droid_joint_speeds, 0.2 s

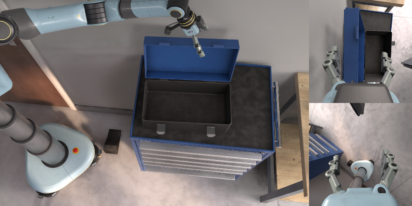R joints 13 8 105 17 -96 -166, 504 -246 1101, 37 16 -92, -12 -97 -22, 104. L joints 38 70 52 50 -79 9, 429 844 1322, 37 32 -87, 73 -69 6, 104. Torso joints 709. Camera 875 269 2369, -32 23 -92, 62 78 -2

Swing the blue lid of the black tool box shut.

[0.01, 0.00, -0.01, 0.00, 0.00, 0.00, 0.00, 0.24, 0.05, -0.44, -0.01, 0.09, 0.48, 0.00, 0.000]
